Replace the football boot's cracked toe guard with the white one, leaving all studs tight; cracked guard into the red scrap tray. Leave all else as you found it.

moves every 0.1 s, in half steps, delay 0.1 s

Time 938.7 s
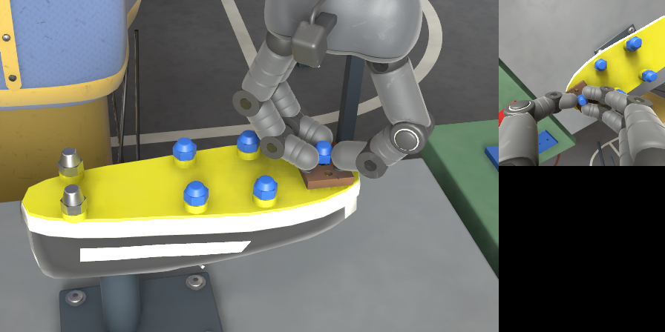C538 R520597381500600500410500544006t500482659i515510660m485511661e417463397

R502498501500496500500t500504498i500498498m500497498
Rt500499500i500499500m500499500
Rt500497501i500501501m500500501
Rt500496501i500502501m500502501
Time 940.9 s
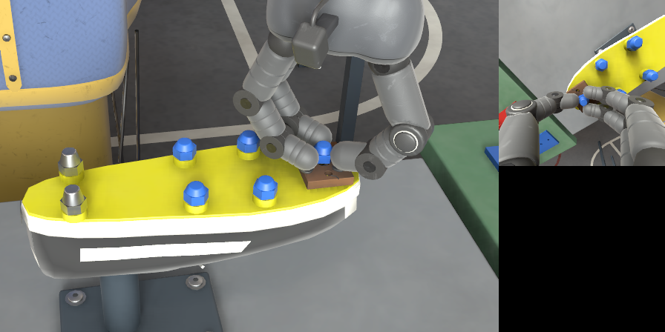C538 R520597381500600500411500545004t500484659i515510661m485512661e417464396

Rt500502498i500498498m500498498
R500498503500496500500t500505498i500496498m500498498
Rt500504498
R502498501500498500500t500501500i500499500m500499500
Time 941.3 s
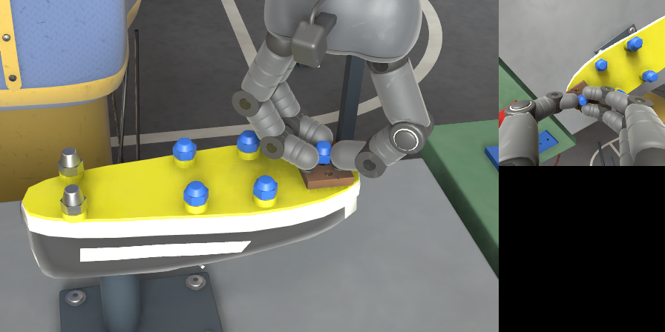C538 R520597381500600500410500544004t500484659i515510660m485511660e417463397

R499498502500498500500t500498500i500502500m500500501
Rt500496500i500503500m500502500
Rt500495500i500504500m500503500
Rt500495500i500505500m500505500
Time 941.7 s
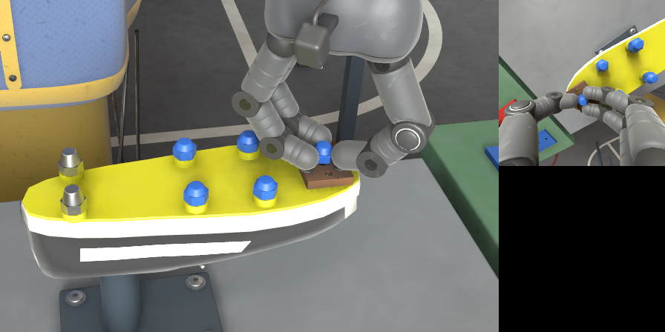C538 R520597381500600500409500542007t500482659i515512660m485512661e417463397

Rt500496500i500508500m500510500
Rt500499500m500510499
Rm500506499
Rm500501500
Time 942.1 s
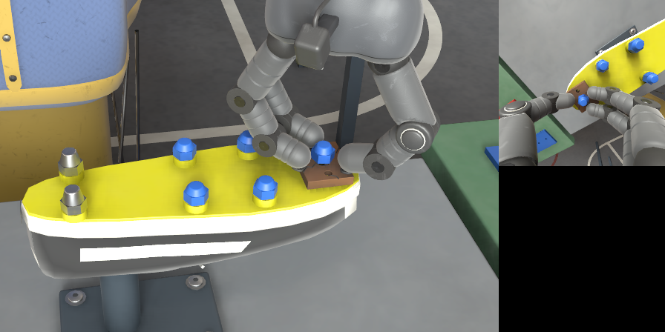C538 R520597381500600500409500542021t500478659i515520660m485521660e417463397

hold
hold
R500498503500504500500m500499500
R502498501500506500500t500505500i500495500m500496500
Rm500495500
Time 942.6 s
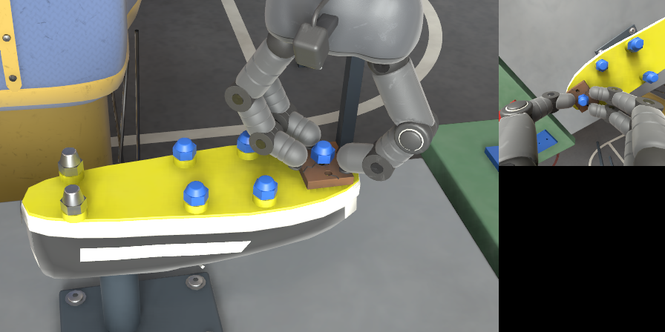C538 R520597381500600500410500544020t500478659i515520660m485521660e417463396

R500498503500502500500i500495500m500495500
Rt500503500i500494500m500495500
Rt500503500i500495500m500495500
Rt500503500i500494500m500495500
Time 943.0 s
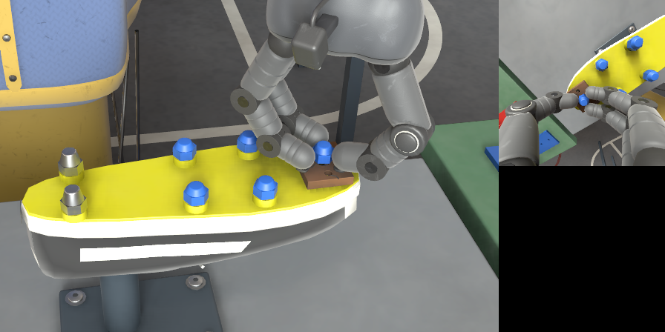C538 R521597381500600500411500545009t500483659i515514661m485515660e417464396

Rt500499500i500494500m500495500
Ri500500499m500494499
Rt500501499i500499499m500499499
R502498501500496500500t500504498i500498498m500499498
Rt500505497i500496498m500498498
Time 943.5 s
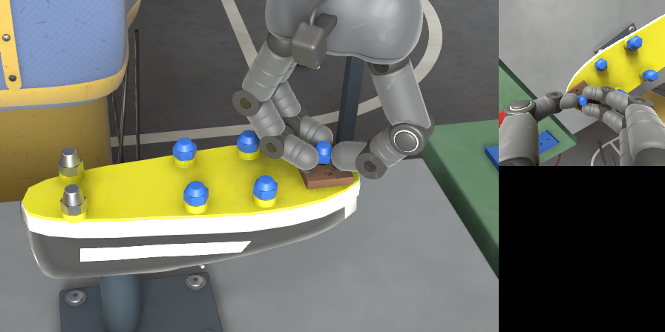C538 R521597381500600500410500545005t500484659i515511660m485512660e417464396

R500498503500496500500t500503499i500497499m500498499
Rt500499500i500499500m500499500
Rt500498500i500501500m500501500
Rt500497500i500503500m500502500
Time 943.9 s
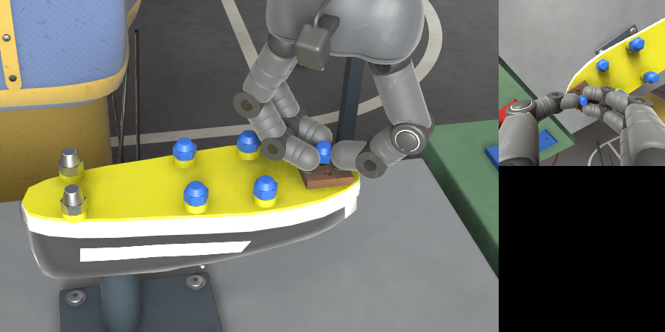C538 R521597381500600500410500543006t500484658i515511661m485512660e417464396

Rt500496500i500504500m500504500
Rt500495500i500505500m500505500
Rt500496500i500509500m500508500
Ri500507500m500506500
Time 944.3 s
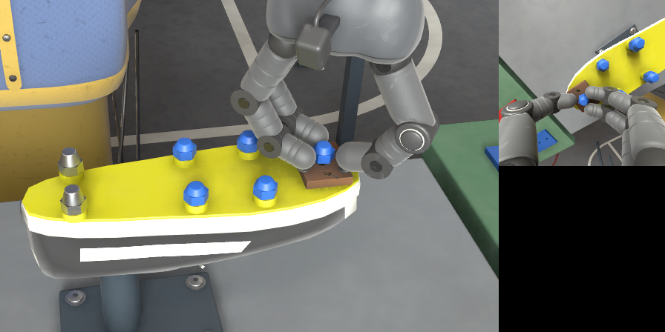C538 R521597381500600500410500543016t500479658i515517661m485517660e417464396

Ri500504500m500503500
hold
hold
R499498502500502500500
R499498502500504500500t500506500i500495499m500495499
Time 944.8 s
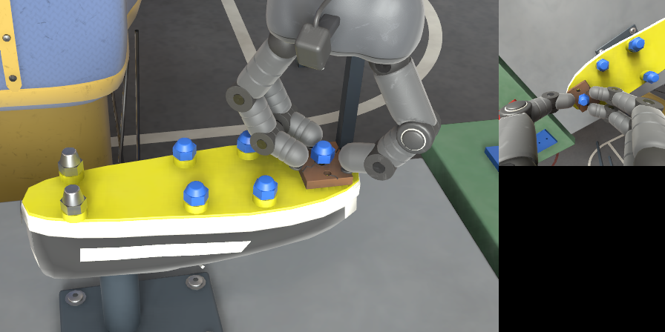C538 R521597381500600500410500543021t500478658i515521661m485521660e417464396

Ri500494499
Rt500506500m500495500
Ri500495500m500495500
Rt500503500i500495500m500495500
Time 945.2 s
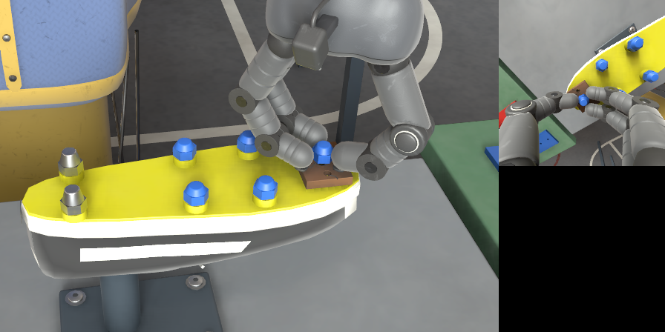C538 R521597381500600500410500545010t500484659i515515660m485516660e417464396

Rt500498500i500495500m500495500
Rt500497500i500495500m500495500
Ri500501500m500495500
Rt500501499i500500499m500499499
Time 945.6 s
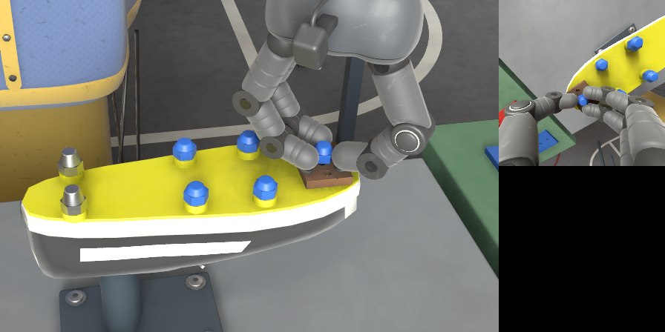C538 R520597381500600500410500545007t500482659i515511660m485511661e416464396

R502498501498498499500t500504499i500499499m500499499
Rt500506498i500496499m500497498
R500496500500496500500t500504498i500497499m500497498
Rt500501499i500500499m500500499
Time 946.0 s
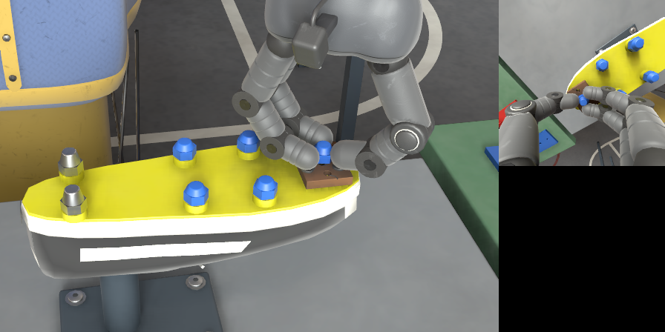C538 R521597381500600500410501543004t500484658i515511660m485511660e416464396

Rt500497500i500506500m500505499
Rt500494500i500509500m500509499
R499498502t500494501i500509501m500509500
hold
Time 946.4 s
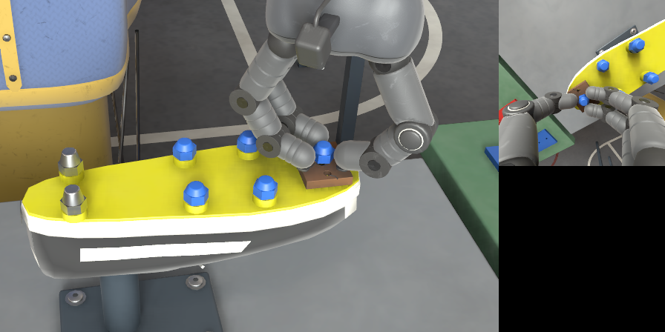C538 R521597380500600500409500542014t500481658i515517660m485517659e416463396

hold
R500498503i500501500m500501500
Rm500499500
Rm500499500
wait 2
R500498503500504500500
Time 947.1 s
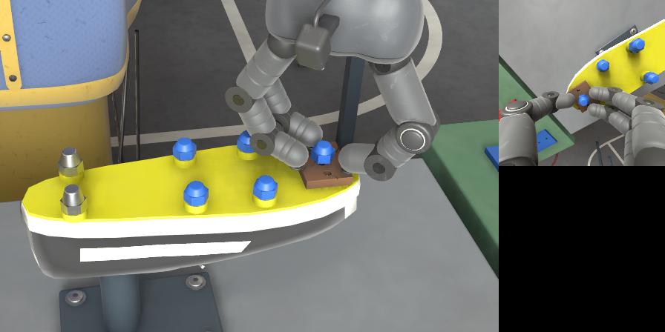C538 R521597380500600500409500542021t500478659i515521660m485520660e416464396

R500498503500506500500t500504500i500495500m500496500
R500498503t500505500m500495500
Rt500505500i500495500m500495500
Rt500504500i500495500m500495500
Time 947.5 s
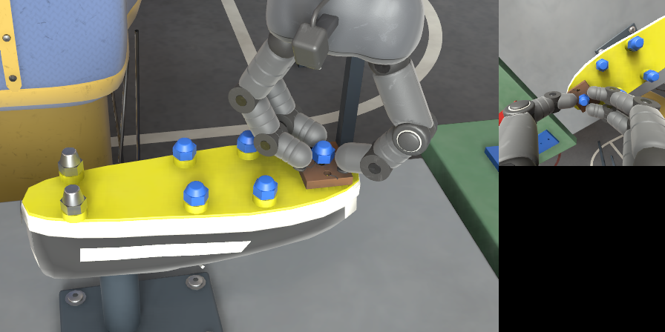C538 R521597381500600500411500545013t500481659i515517660m485517660e416464396

Rt500503500i500495500m500495500
Rt500503500i500495500m500495500
Rt500499500i500494500m500495500
Ri500500499m500495499
Rt500501499i500499499m500499499
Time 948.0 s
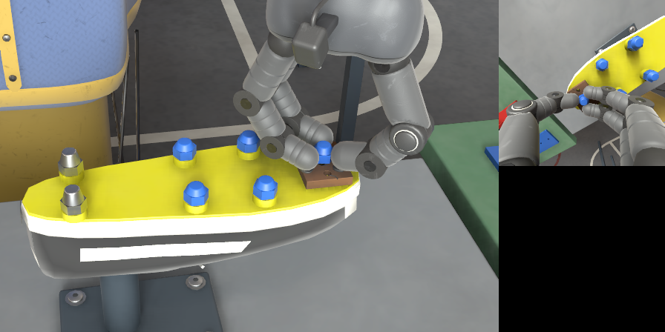C538 R520597381500600500411500545006t500483659i515512661m485511661e416464396

R500498503500498500500t500504498i500498498m500499499
R500498503500496500500t500506497i500496498m500498498
Rt500503499i500498499m500498499
R500498503499498502500t500500499i500499500m500499500
Rt500498500i500501500m500501500
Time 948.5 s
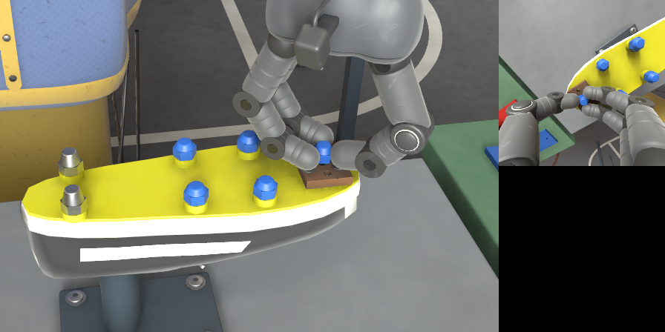C538 R521597381500600500410500543004t500485659i515511660m485511660e416464396

Rt500497500i500503500m500502500
Rt500496500i500504500m500504500
Rt500495500i500505500m500505500
Rt500496500i500509500m500509500
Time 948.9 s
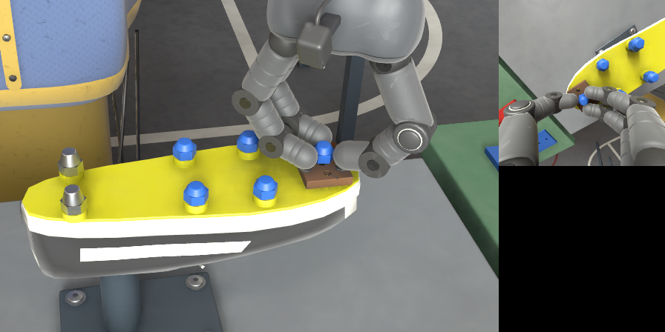C538 R521597381500600500410500543011t500481659i515514661m485514660e417464397

Ri500506500m500506500
hold
hold
hold
R499498502500502500500
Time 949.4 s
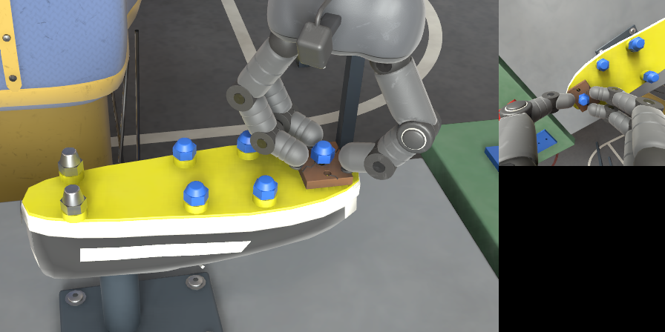C538 R521597381500600500410500543021t500478659i515521661m485520660e417464397

R498498499500504500500t500506500i500495500m500495500
Ri500494500
Rt500506500m500495500
Rt500504500i500494500m500495500
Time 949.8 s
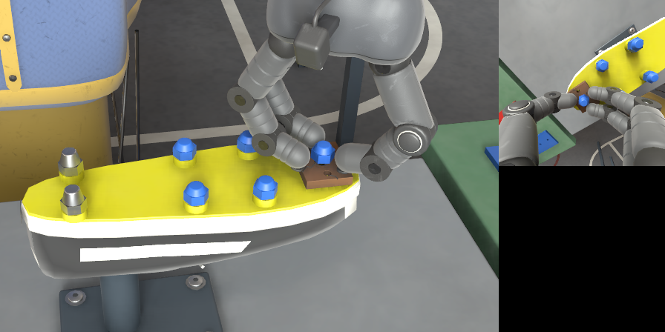C538 R521597380500600500410500544012t500483659i515517661m485517660e417464396

Ri500494500m500495500
Rt500498500i500494500m500494500
Ri500494499m500494499
R500498503i500499499m500494499
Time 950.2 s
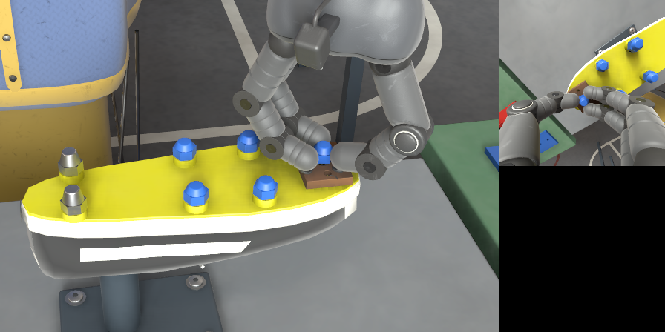C538 R521597380500600500410500544006t500484659i515511661m485513661e417464396

Rt500502499i500499499m500498498
R502498501500498500500t500505498i500498498m500497498
Rt500506497i500496497m500496497
R502498501500498500500t500504498i500497498m500497498
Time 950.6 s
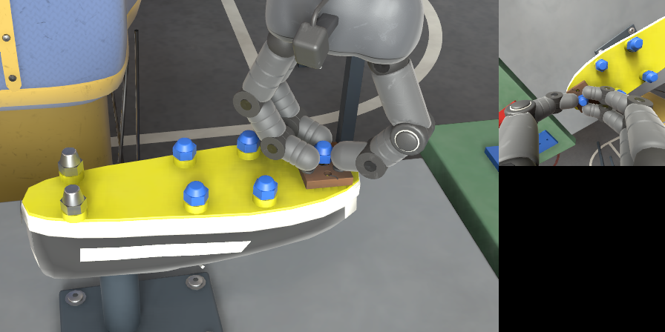C538 R520597381500600500410500544005t500484658i515510660m485512661e417464396

Rt500501500i500499500m500499500
Rt500498501i500501501m500501501
Rt500496500i500503500m500502500
Rt500495500i500504500m500503500
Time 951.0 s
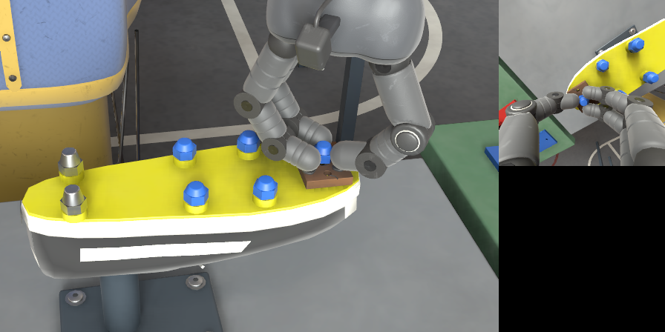C538 R521597381500600500410500543005t500484659i515510661m485512661e417464396

R499498502t500495500i500505500m500504500
Rt500495500i500510500m500509499
Rt500498500i500508500m500509499
Ri500505500m500505499
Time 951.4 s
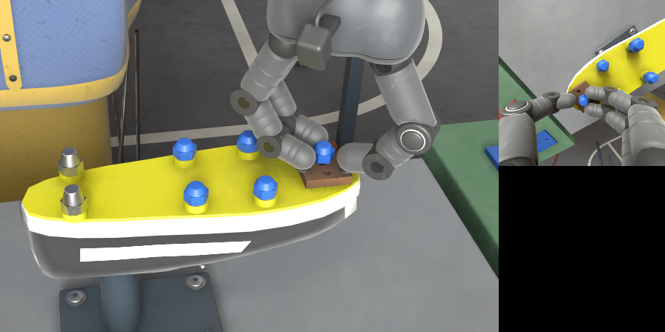C538 R521597380500600500410500543016t500478659i515516661m485517661e417464396

R500498503i500501500m500501500
Rm500499500
hold
Rm500499500
R500498503498502499500t500503500i500496499m500497500
Rt500505500i500494499m500495500
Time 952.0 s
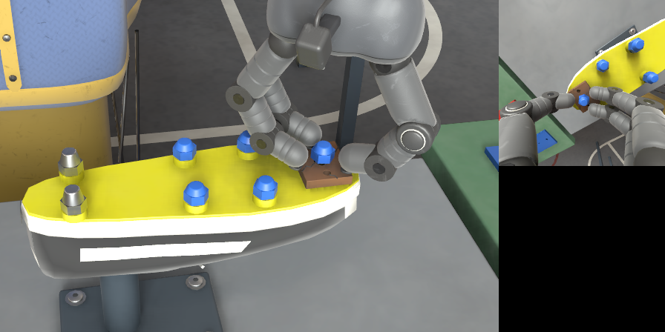C538 R521597380500600500410500543021t500478659i515521660m485521660e417464396

R499498504500502500500i500495500m500495500
Rt500504500i500495500m500495500
Rt500503500i500495500m500495500
Rt500503500i500495500m500495500
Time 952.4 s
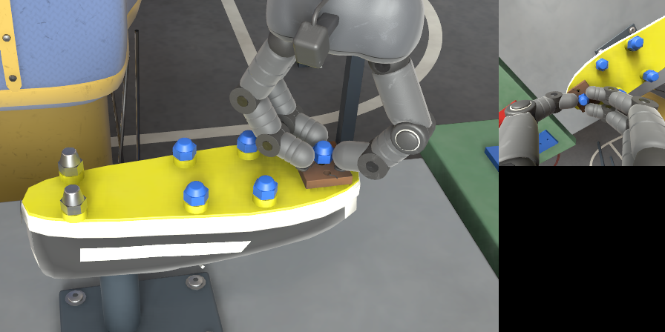C538 R521597381500600500410500544010t500483659i515515660m485515660e417464396

Rt500499500i500495500m500495500
Ri500501500m500495500
Rm500495500
R502498501500498500500t500502499i500498499m500500499
Rt500504498i500496498m500499498
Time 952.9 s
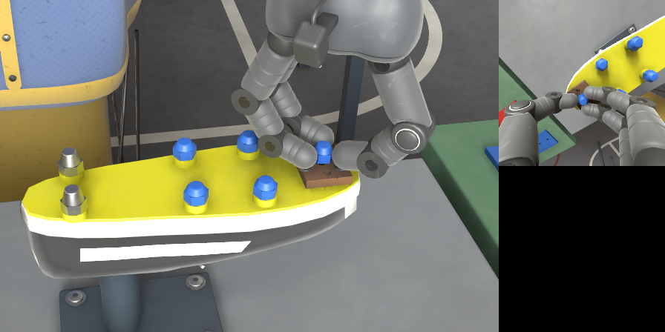C538 R520597381500600500410500544007t500483659i515513660m485510661e417464396

R500498500500498500500i500496499
R499498502500498500500t500501499i500499499m500501499
Rt500497500i500505500m500506500
Rt500494501i500509500m500509500
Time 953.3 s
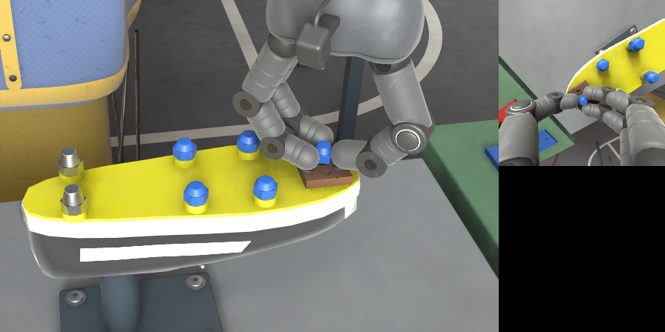C538 R521597381500600500410500543005t500484658i515512660m485511660e417464396

Rt500494500i500509500m500509500
Rt500496500i500505500
Rm500502500
hold
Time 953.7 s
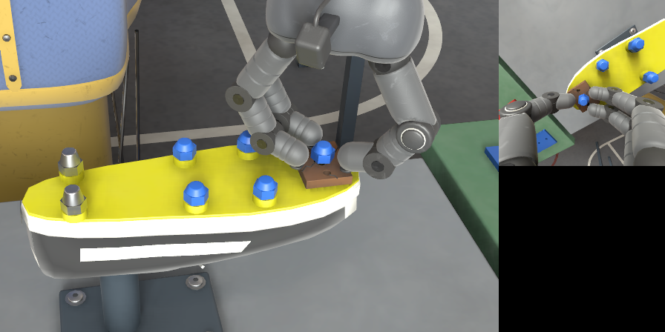C538 R521597381500600500410500543020t500478658i515520660m485521660e417464396

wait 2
R500498503500502500500
R502498501500504500500t500505500i500496500m500496500
R500498500500504500500t500506500i500495500
R499498502m500496500
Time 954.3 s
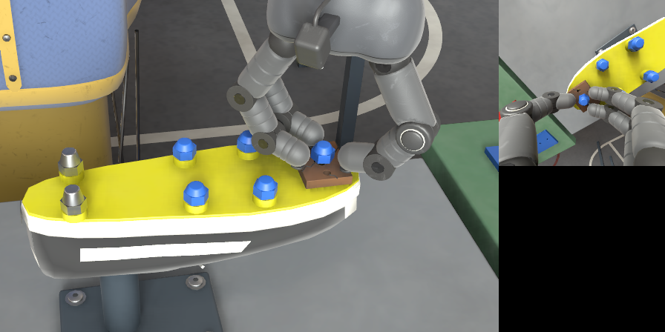C538 R521597380500600500410500545014t500481658i515518660m485518660e417464396

Rt500503500i500495500m500495500
Rt500503500i500495500
R500498503i500495500m500495500
Rt500498500i500495500m500495500
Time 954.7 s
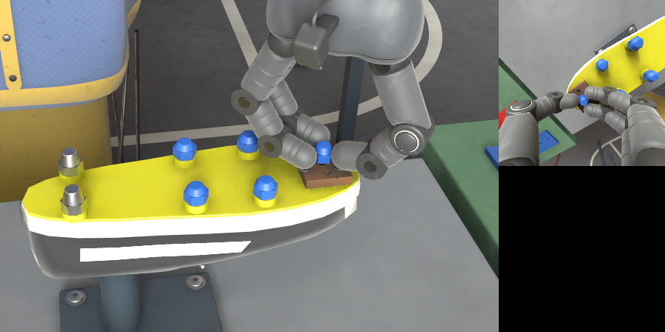C538 R521597381500600500411500545007t500484658i515513660m485514660e417464396

Ri500500499m500495500
Ri500501500m500495500
R502498501500498500500t500501500i500499500m500499500
R502498501500496500500t500503499i500497499m500499498
Rt500504499i500496499m500498498
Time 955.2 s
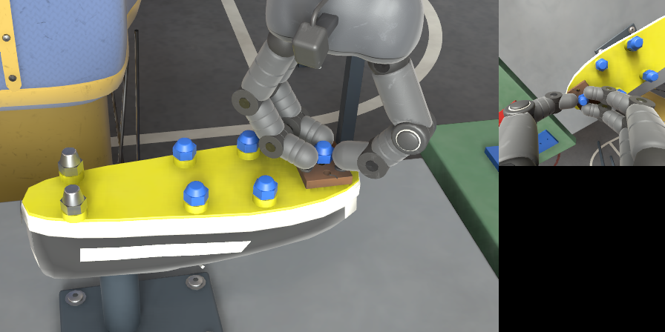C538 R521597381500600500410500544007t500482658i515512660m485511661e417464396

Rt500501499i500500499m500500499
Rt500497500i500505500m500506500
R499498502500498500500t500494501i500509500m500509500
Rt500494501i500509500m500509500
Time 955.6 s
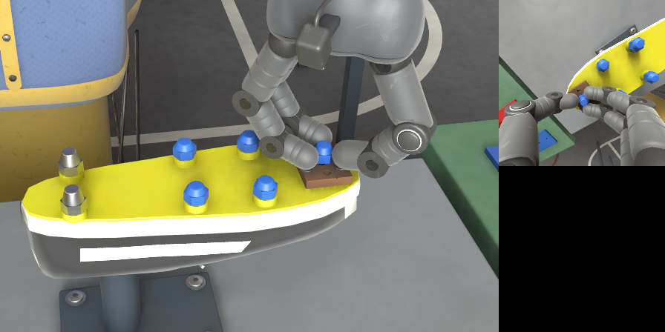C538 R521597381500600500410500543012t500482658i515515660m485516660e417464396

Ri500506500
R500498503i500502500m500502500
hold
hold
hold
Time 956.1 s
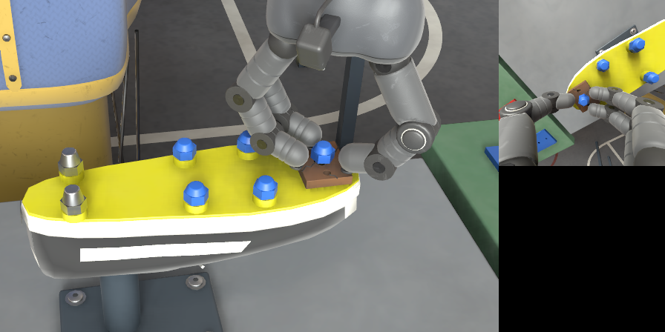C538 R521597381500600500409500542021t500477659i515521660m485521660e417464396

R500498503500504500500e503500502
R500498503500506500500t500506500i500496500m500496500
Ri500495500m500495500
R499498502498502499500t500506500i500495500m500495500
Rt500504500i500495500m500495500
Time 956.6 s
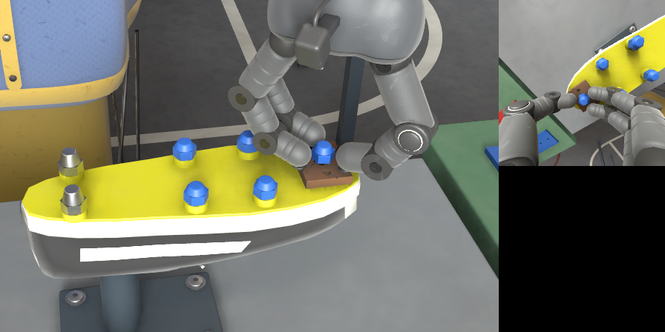C538 R521597381500600500410500545014t500482659i515518660m485518660e417463397

Rt500503500i500495500m500495500
Rt500498500i500495500m500495500
Ri500499500m500495500
Rm500495500
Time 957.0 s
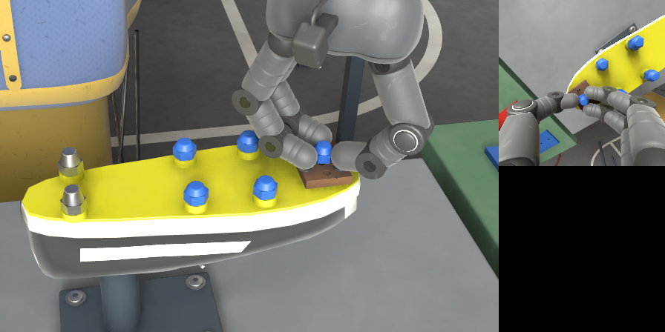C538 R521597381500600500411501545007t500484659i515513661m485512660e417463397

R502498501500498500500t500501499i500499499m500499499
Rt500504498i500497498m500499498
R500498500500496500500t500505498i500496498m500498498
Rt500505498i500495498m500497498
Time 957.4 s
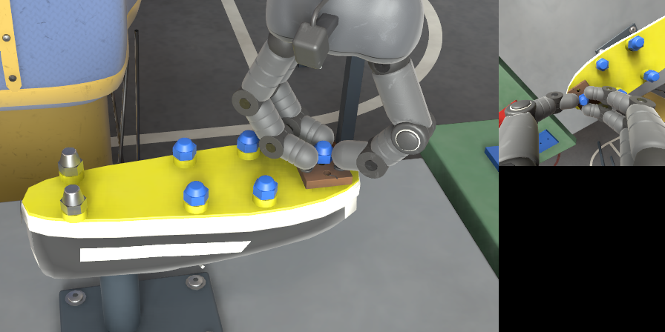C538 R521597381500600500410500544005t500484658i515512660m485511660e417463397

Rt500501499i500499499m500500499
Rt500496500i500505500m500505500
Rt500493500i500509500m500509500
Rt500493501i500509501m500509501
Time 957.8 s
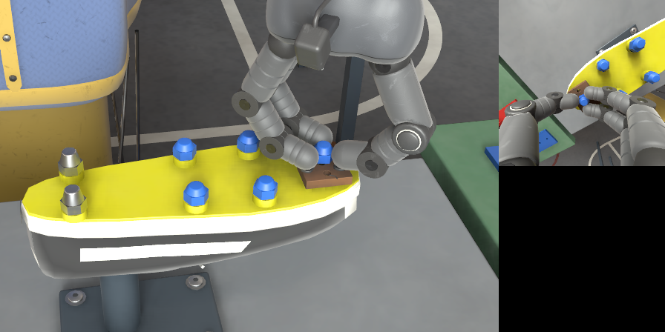C538 R521597381500600500410501543011t500482658i515515660m485515660e417463397

Rt500496501i500506501
R500498503i500502500m500503500
Rm500501500
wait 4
R499498504500504500500t500505500i500496500m500495500
